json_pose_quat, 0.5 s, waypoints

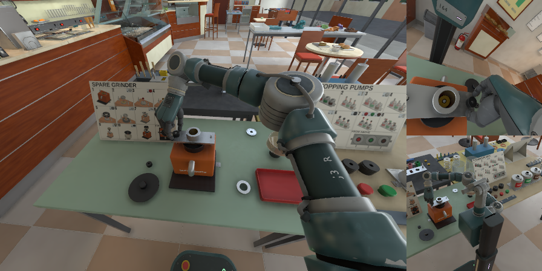R 481 146 200, -1 -2 -100, -91 40 0, 20, tips 15 22 124, 15 72 126, 6 43 70, -10 41 62, -22 40 55. Base. Head 6 46. Camera 135 7 555, 69 7 -72, 10 -99 0
{"arm": {"position": [0.481, 0.146, 0.200], "rotation": [0.008, 0.546, -0.838, 0.005], "gripper": 0.020, "thumb": [0.015, 0.022, 0.124], "index": [0.015, 0.072, 0.126], "middle": [0.006, 0.043, 0.070], "ring": [-0.010, 0.041, 0.062], "little": [-0.022, 0.040, 0.055]}, "base": [0.000, 0.000, 0.000], "head": [0.100, 0.801]}

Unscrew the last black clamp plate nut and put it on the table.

{"arm": {"position": [0.480, 0.144, 0.201], "rotation": [0.003, 0.021, -1.000, 0.005], "middle": [0.006, 0.043, 0.074], "ring": [-0.010, 0.041, 0.065], "little": [-0.022, 0.040, 0.059]}}
